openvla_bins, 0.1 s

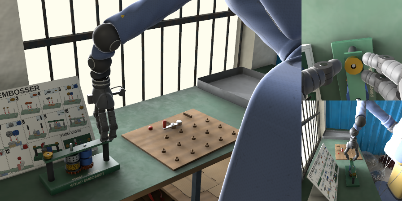R -164 114 1315, 1 92 40, 43 35 -83, 31, tips 0 -27 176, 15 26 178, -15 26 178. Camera 1581, 0 -92 -40

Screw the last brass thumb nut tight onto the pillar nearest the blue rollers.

128 128 128 128 93 112 52 128 128 128 128 128 128 128 128 128
